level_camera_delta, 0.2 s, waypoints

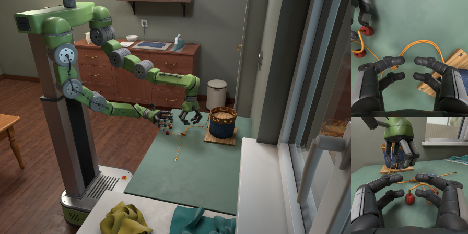R -26 785 1348, 85 -1 -52, -52 -1 -85, 23, tips 18 -20 131, 18 19 130, -18 19 130, -18 -19 130. L 85 783 1318, 1 100 -1, 95 0 31, 17, tips 19 16 131, 18 -17 131, -18 -16 130, -18 16 130. Base. Camera 1638, 0 49 87, 100 0 0

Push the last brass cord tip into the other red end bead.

R500500500500500500501t501500500i500500501m500501501r500499501 L500500500500500500499t500500500i500500500m500500500r500499500 B500500500
